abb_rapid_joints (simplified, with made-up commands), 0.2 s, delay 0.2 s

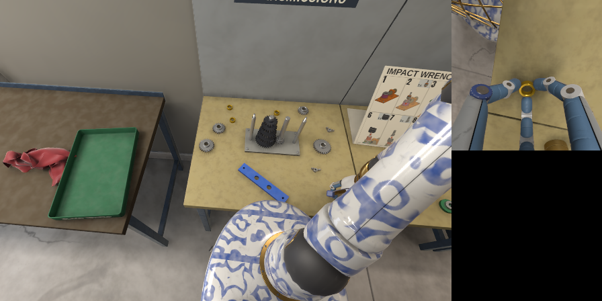R joints 37 33 -5 136 12 12 -42, 292 -207 709, -1 0 -100, 98 -19 -1, 24, tips 0 -19 146, 17 10 146, -19 11 146. Torso joints 445. Base. Camera 7 159 1453, 50 6 -86, 12 -99 0
MoveAbsJ [36.9,32.7,-5.1,135.8,12.1,12.4,-42.2], v10, fine, tool0;
g_MoveTo 24.4;
Set_thumb [0.0,-18.7,146.5];
Set_index [17.1,10.2,146.3];
Set_middle [-19.0,11.0,146.1];
Set_torso [445.1];
Set_base [0.0,0.0,0.0];

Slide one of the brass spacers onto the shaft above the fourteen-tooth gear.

MoveAbsJ [35.9,30.8,-5.8,136.3,11.9,13.8,-41.6], v40, fine, tool0;
g_MoveTo 6.2;
Set_thumb [0.0,-11.9,144.1];
Set_index [9.9,5.8,143.1];
Set_middle [-12.2,7.6,143.6];
Set_base [-0.1,0.2,0.0];
